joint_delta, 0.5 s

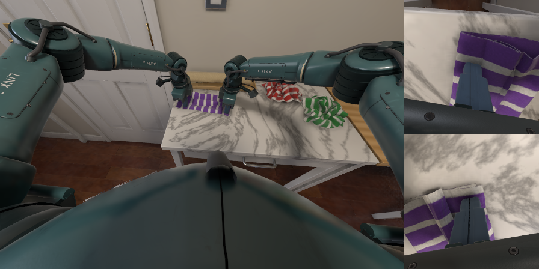R joints 93 11 -115 65 -79 67 -29, 563 -62 857, 6 0 -100, -99 15 -6, 0. L joints 97 19 -122 68 -76 58 -54, 591 137 855, 13 -3 -99, 98 -14 14, 0. Torso joints 382. Base. Head 6 54. Camera 101 7 1300, 58 6 -81, 10 -100 0

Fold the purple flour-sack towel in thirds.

R494494502476502501484520 L475467517414536549443524 B500500500 E500500
